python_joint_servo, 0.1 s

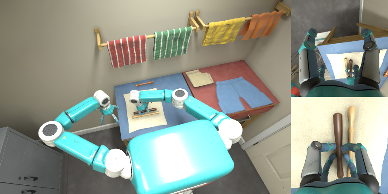R joints 86 -5 -77 50 -103 98 121, 443 53 827, -2 -29 -96, -64 74 -21, 30, tips 0 -20 119, 13 0 118, 0 23 121, -24 0 122. L joints 86 77 -82 118 -82 79 92, 405 300 939, -1 0 -100, 82 57 -1, 126, tips 0 73 123, 73 0 123, 0 -73 123, -73 0 123. Torso joints 409. Base. Camera -127 148 1868, 55 -10 -83, -25 -97 -5
right.servo_j([1.501, -0.084, -1.347, 0.868, -1.797, 1.706, 2.117])
right.gripper.move(0.030)
right.move_thumb(0.000, -0.020, 0.119)
right.move_index(0.013, 0.000, 0.118)
right.move_middle(0.000, 0.023, 0.121)
right.move_ring(-0.024, 0.000, 0.122)
left.servo_j([1.500, 1.349, -1.436, 2.061, -1.429, 1.384, 1.614])
left.gripper.move(0.126)
left.move_thumb(0.000, 0.073, 0.123)
left.move_index(0.073, 0.000, 0.123)
left.move_middle(0.000, -0.073, 0.123)
left.move_ring(-0.073, 0.000, 0.123)
torso.move(0.409)
base.move(0.000, 0.000, 0.000)

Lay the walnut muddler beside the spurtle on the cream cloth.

right.gripper.move(0.038)
right.move_thumb(0.000, -0.029, 0.122)
right.move_index(0.017, 0.000, 0.119)
right.move_middle(0.000, 0.023, 0.122)
right.move_ring(-0.029, 0.000, 0.122)
